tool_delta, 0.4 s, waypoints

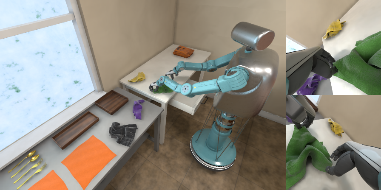R 233 894 1265, 0 100 0, -80 0 59, 32, tips 16 24 124, 21 71 125, 4 73 125. L 72 938 1155, -5 100 3, 81 5 -58, 2, tips 16 -44 119, 21 -58 122, 4 -63 122. Base. Camera 1759, -3 65 76, 100 4 0

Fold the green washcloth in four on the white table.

R500500500500500500485t500512498i500491499m500493499 L500500500500500500498t500498501i500503500m500502502 B500500500
